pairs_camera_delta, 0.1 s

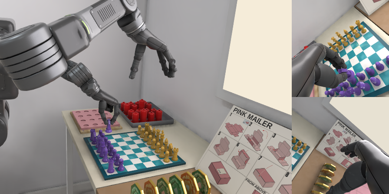R 14 -70 782, -3 95 30, 91 -10 41, 96, tips 15 -12 123, 21 106 124, 4 106 125, -13 107 122, -28 104 102. L -149 97 1048, -3 95 30, -90 10 -42, 6, tips 15 -36 125, 24 -57 125, 7 -58 126, -10 -43 56, -22 -42 51. Base. Camera 565, 7 -96 -28

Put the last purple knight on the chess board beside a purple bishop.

R: position x=+0 y=+0 z=+0 thumb thumb_x=+0 thumb_y=+0 thumb_z=+0 | L: position x=+6 y=+36 z=-42 rotation rx=-0.1 ry=+0.1 rz=-0.2 grip=-6 thumb thumb_x=+2 thumb_y=-20 thumb_z=-8 index index_x=-2 index_y=+9 index_z=-4 middle middle_x=-1 middle_y=+10 middle_z=-5 ring ring_x=+0 ring_y=+0 ring_z=+0 little little_x=+1 little_y=+1 little_z=+0 | base forward=+0 left=+0 turn_left=+0.0
